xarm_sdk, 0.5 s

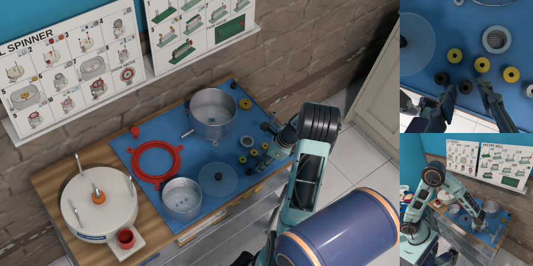R 294 -346 39, 26 9 -96, 32 -95 0, 41. Base. Camera -3 526 1445, 32 -48 -82, -78 -62 6
arm.set_servo_cartesian([293.7, -345.8, 39.1, -179.8, -15.8, 18.3])
arm.set_gripper_position(250)
base.move(0.0, 0.0, 0.0)

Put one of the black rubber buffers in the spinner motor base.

arm.set_servo_cartesian([293.8, -345.7, 33.7, -180.3, -16.1, 18.4])
arm.set_gripper_position(108)
base.move(-0.1, 0.0, 0.0)
